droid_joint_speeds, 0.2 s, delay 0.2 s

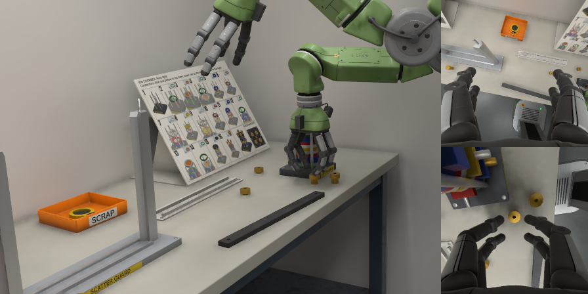R joints -24 -7 35 65 142 114 -6, 448 -36 47, 0 0 -100, -99 13 0, 33, tips 19 -25 147, 18 25 147, -18 25 147, -18 -25 147. L joints 21 -35 80 90 134 136 -149, 469 321 348, 47 8 -88, 17 -98 0, 126, tips 18 74 147, 18 -74 147, -18 -74 147, -18 74 147. Torso joints 848. Base. Camera -234 1352 478, 55 -80 -23, -83 -55 -5

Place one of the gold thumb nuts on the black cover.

[-0.01, 0.08, -0.15, -0.08, 0.11, -0.22, 0.13, 0.73, 0.000, 0.000, 0.000, 0.000, 0.000, 0.000, 0.000, 0.000, 0.000, 0.000, 0.000, 0.000, 0.00, 0.00, 0.00, 0.00, 0.00, 0.00, 0.00, 0.00, 0.000, 0.000, 0.000, 0.000, 0.000, 0.000, 0.000, 0.000, 0.000, 0.000, 0.000, 0.000, 0.000, 0.000, 0.000, 0.00]
